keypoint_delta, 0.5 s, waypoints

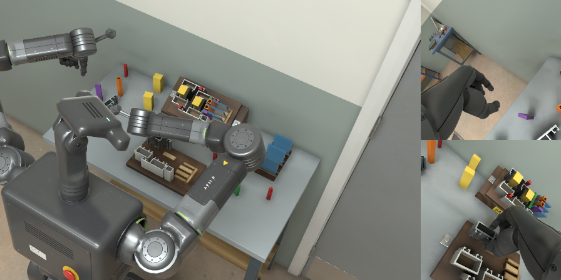R -82 1209 964, 0 100 1, 48 -1 88, 10, tips 15 30 124, 15 65 125, 7 45 63, -10 43 56, -22 41 51. L -358 1149 1199, 0 100 0, 62 0 -78, 13, tips 15 -27 124, 15 -67 125, 7 -43 74, -10 -40 66, -21 -39 60. Base. Camera 1277, 5 78 62, 100 -7 0

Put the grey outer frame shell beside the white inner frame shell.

R501506499504500511495499493t502521493i503479493m500500500r500500500l500500500 L500500499497500505503500498t500501500i500500500m500500500r500500500l500500500
